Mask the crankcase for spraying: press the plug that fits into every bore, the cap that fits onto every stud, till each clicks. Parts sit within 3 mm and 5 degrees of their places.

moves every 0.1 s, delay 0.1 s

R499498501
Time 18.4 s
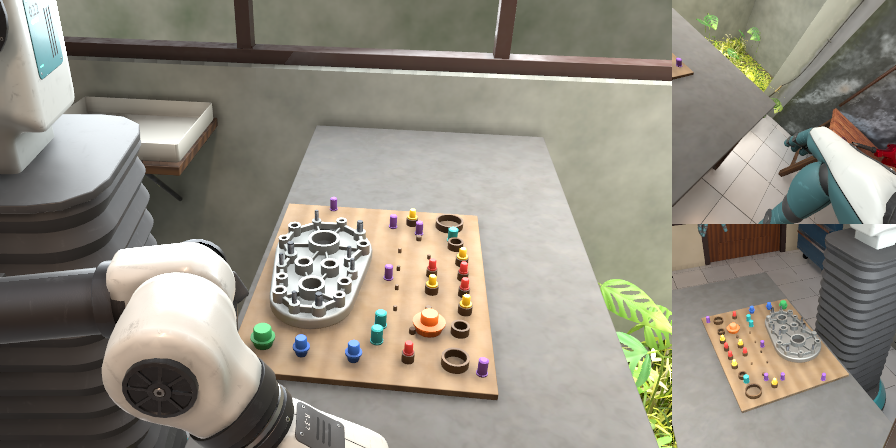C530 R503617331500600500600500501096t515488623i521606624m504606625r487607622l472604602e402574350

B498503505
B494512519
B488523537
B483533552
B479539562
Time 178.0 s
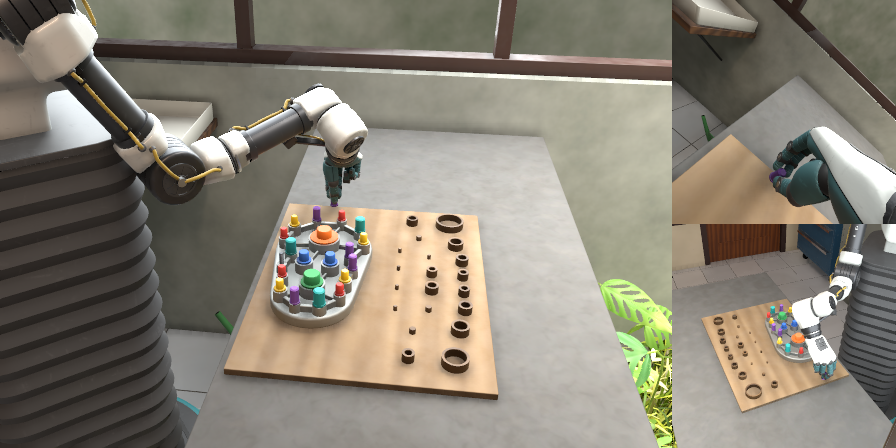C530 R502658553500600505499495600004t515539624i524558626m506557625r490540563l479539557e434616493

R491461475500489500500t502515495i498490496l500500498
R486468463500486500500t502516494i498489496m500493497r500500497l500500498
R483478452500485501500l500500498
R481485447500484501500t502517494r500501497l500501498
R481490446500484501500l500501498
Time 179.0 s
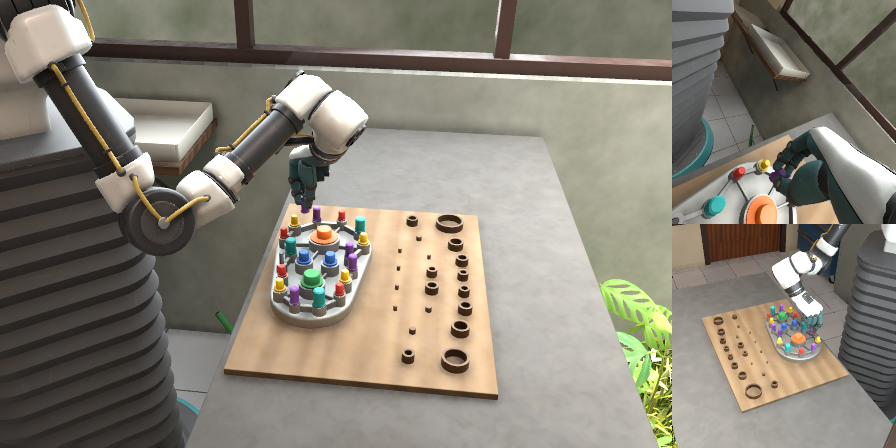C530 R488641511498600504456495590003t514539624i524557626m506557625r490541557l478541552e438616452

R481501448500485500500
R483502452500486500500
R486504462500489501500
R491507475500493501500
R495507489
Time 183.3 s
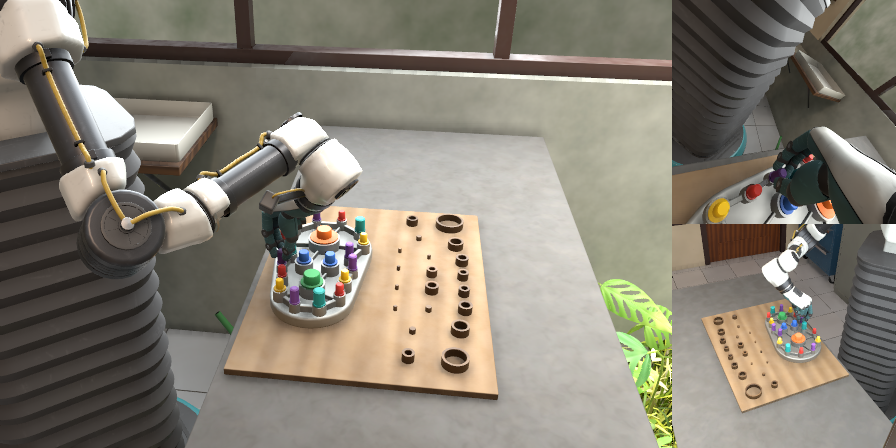C530 R480652486497600504435495576005t514538625i524558626m505557626r490543555l478542551e435605423

R499497500t500496500i500504500m500504500
R499489500t501490499i500509499m500510499r500499502l500499501
R498478501t501498500i499501500m500502500
R494464501t501489500i499510500m500510500r500498506l501497503
R489455502501500500500t501486500i499512500m501512500r500499504l501499503
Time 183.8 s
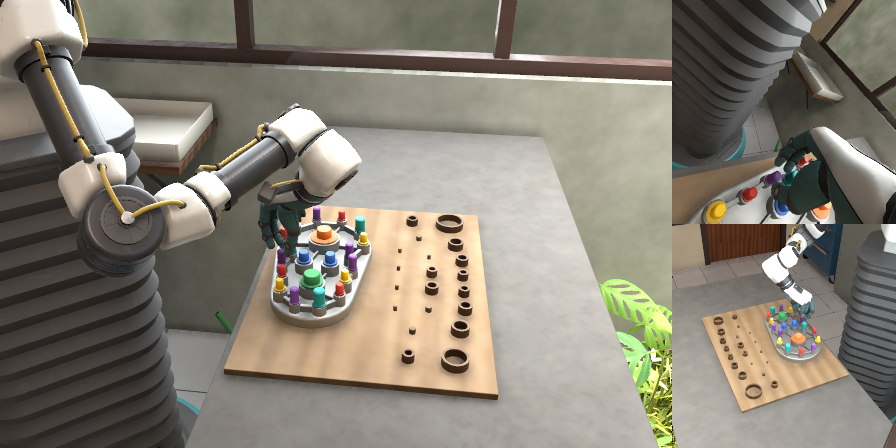C530 R479645486497600504435495576019t514530625i524565626m505565626r490541558l478541552e438600419

R485452502l501498504
R484456503r500500502l500501504
R486465503l501499505
R489474503r500500502
R494485502r500500502
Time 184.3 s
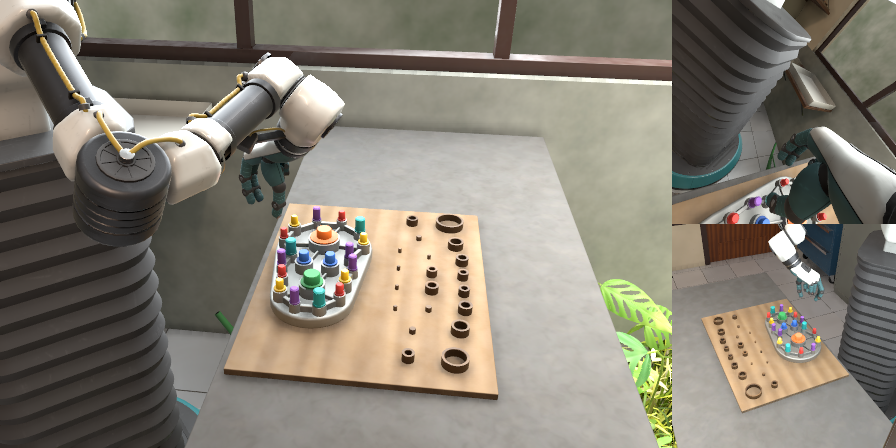C530 R473627487497600504435495576045t515517624i523577626m506577626r490541562l479539558e445580407

Rr500500502l500500501
Rr500500502
Rr500500502
hold
hold
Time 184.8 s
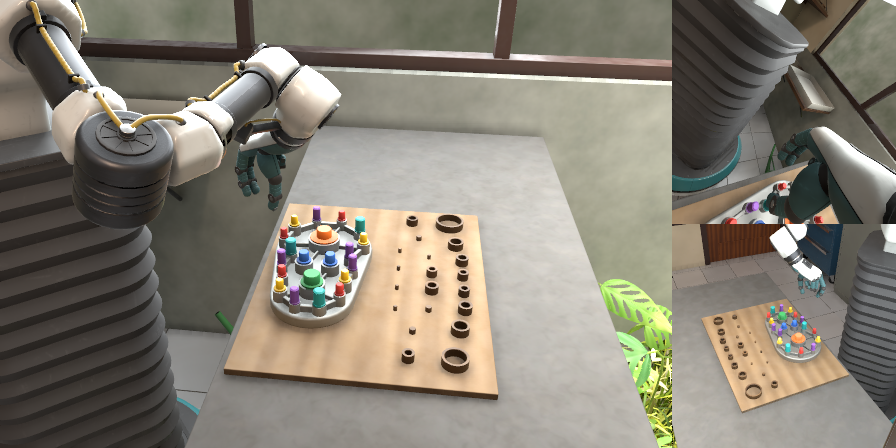C530 R472625487497600504435494576045t515516624i523577626m506577626r490541565l478539560e446573404

hold
hold
hold
hold
hold
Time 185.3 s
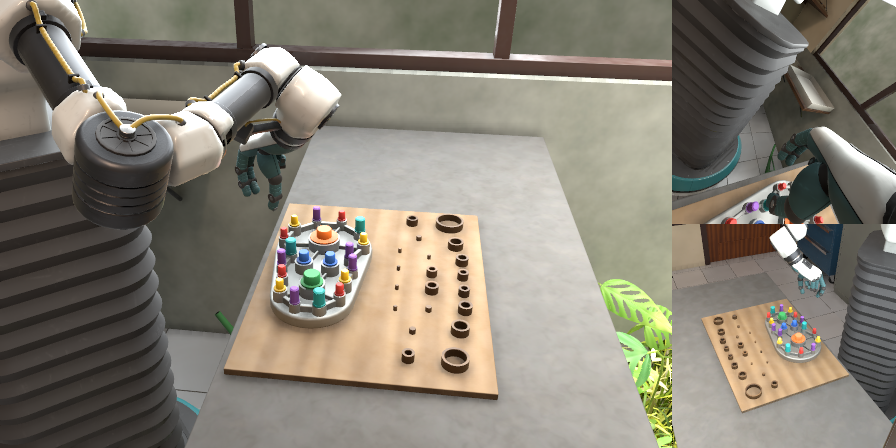C530 R472625487497600505435494576045t515516624i523577626m506577626r490541566l478539560e446573404

done
